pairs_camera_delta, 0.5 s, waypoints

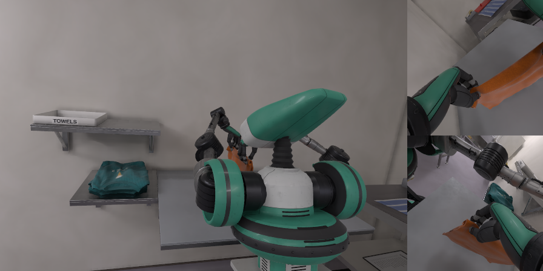R 205 119 1044, -8 98 18, -97 -3 -24, 0, tips 17 41 123, 26 57 126, 5 56 126, -13 50 122, -27 52 110. L 165 77 1247, -8 98 19, -97 -4 -22, 1, tips 16 -42 123, 21 -59 126, 3 -56 125, -13 -51 122, -28 -53 109. Base. Camera 1354, 9 -98 -19

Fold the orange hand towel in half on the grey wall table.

R: position x=-39 y=-1 z=-10 rotation rx=+0.0 ry=-0.1 rz=+0.0 grip=+1 thumb thumb_x=+2 thumb_y=+29 thumb_z=-15 index index_x=-6 index_y=-19 index_z=-8 middle middle_x=+0 middle_y=-10 middle_z=-5 ring ring_x=+0 ring_y=+0 ring_z=+0 little little_x=+0 little_y=+0 little_z=+0 | L: position x=-40 y=-2 z=-9 grip=-1 thumb thumb_x=+4 thumb_y=-28 thumb_z=-15 index index_x=-1 index_y=+20 index_z=-8 middle middle_x=+1 middle_y=+9 middle_z=-4 ring ring_x=+0 ring_y=-1 ring_z=+0 little little_x=+0 little_y=+0 little_z=+0 | base forward=+0 left=+0 turn_left=+0.0
